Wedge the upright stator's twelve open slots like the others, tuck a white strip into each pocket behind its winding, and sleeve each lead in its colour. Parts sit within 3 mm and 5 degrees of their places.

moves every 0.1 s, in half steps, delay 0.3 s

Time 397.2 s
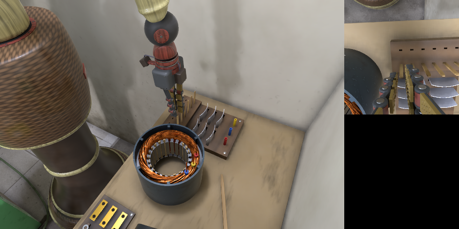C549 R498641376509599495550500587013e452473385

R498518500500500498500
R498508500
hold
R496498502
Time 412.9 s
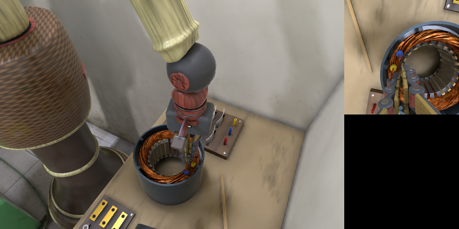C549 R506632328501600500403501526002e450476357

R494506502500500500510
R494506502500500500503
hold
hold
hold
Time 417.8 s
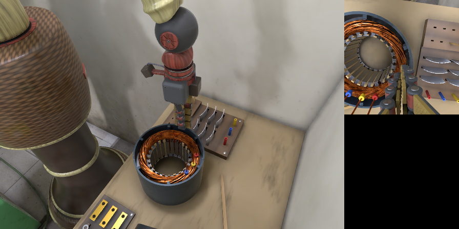C549 R503628359505600497538501592005e449466374

R500530610498516494500e537530573
R500538594498512494500e540540562
R498544556500508496500
R497540522
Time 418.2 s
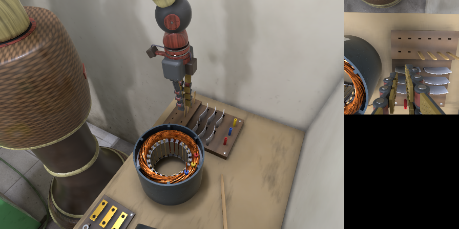C549 R504633379508600495547501588013e452468389

R498522500
R498508496
hold
hold
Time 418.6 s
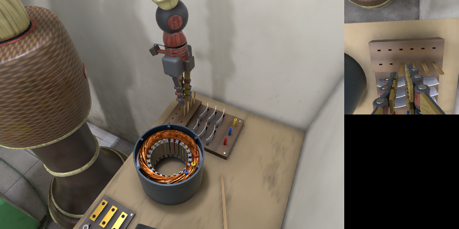C549 R504640387510599494550500586013e456473393

hold
hold
hold
hold
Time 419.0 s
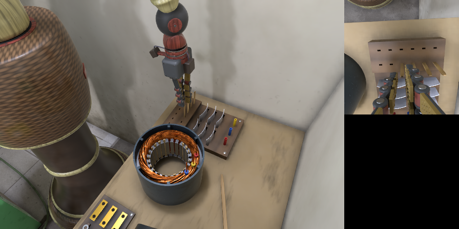C549 R504641387510599494550500587013e456473393

R498508502
R498520502
R498526502
R498524502500498500500
hold
R496504500
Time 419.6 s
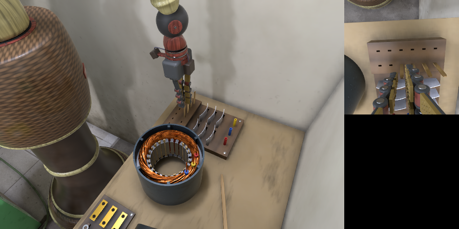C549 R504644387509599494550500587013e457476393

hold
R496498500500500500487
hold
hold
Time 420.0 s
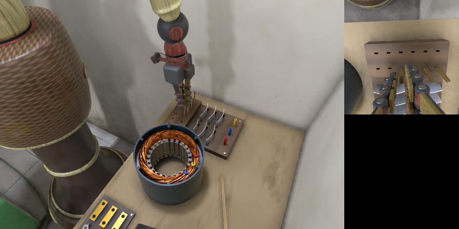C549 R504646387509599495549500587013e458478393

hold
hold
hold
hold
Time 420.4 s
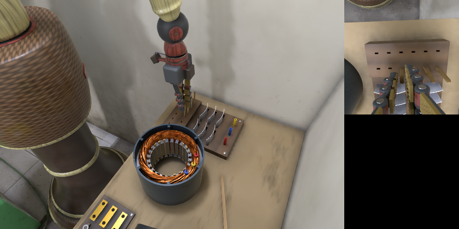C549 R504646387509599495549500587012e458478393

hold
hold
hold
R498484500
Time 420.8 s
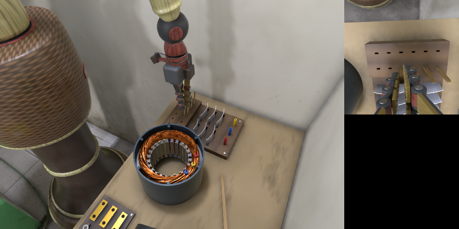C549 R504646387509599495549500587006e458478393

R498468500
R498446502
R496432500
R496418490500498500500
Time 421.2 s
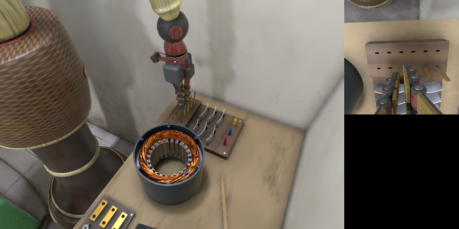C549 R504642387509599495549500587006e457476393

R497412472500492500500
R498416440502482500500
R499422410502474502500
R500426390500470502500
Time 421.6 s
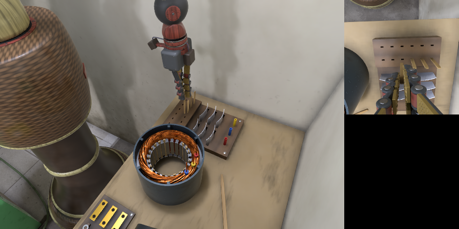C549 R504628385510599495548500588006e450464392

R500426386498470500500
R498428388498468500500
R500432388498468500500
R500454384498466500500
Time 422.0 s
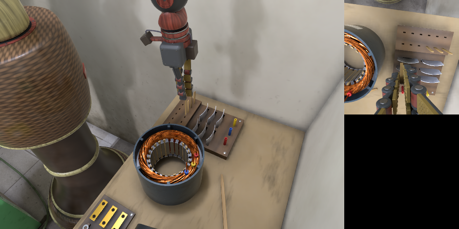C549 R504613365511599498530499595006e441454381

R500484384498466500500
R498540408500474500500
R498582440498484500500
R497588476498492500500
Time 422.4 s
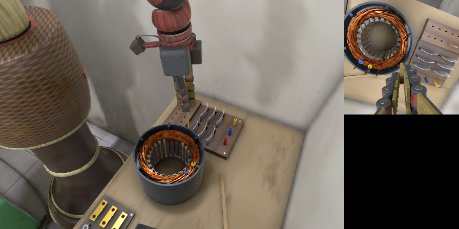C549 R505604342511599500508499600006e436452369

R498560496
R496528504
hold
hold
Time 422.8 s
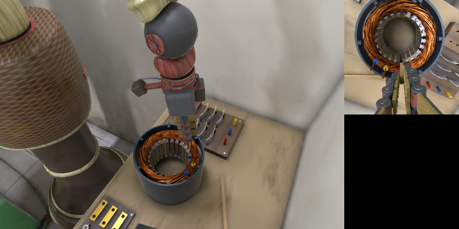C549 R505619333511599501500499600006e443462361

hold
hold
hold
R498502500498500500500
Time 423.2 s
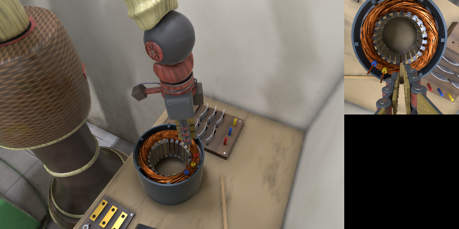C549 R505620334511599500500500600006e443463361

R500506500
R498510502
R496512502
R494520504
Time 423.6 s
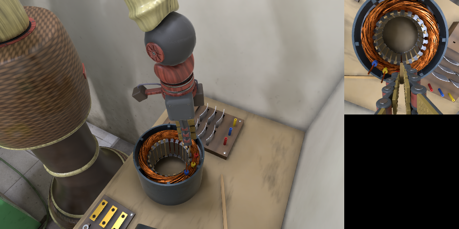C549 R505621333511599500500500600006e444464361

R494526502
R494538504
R494548502
R494550504
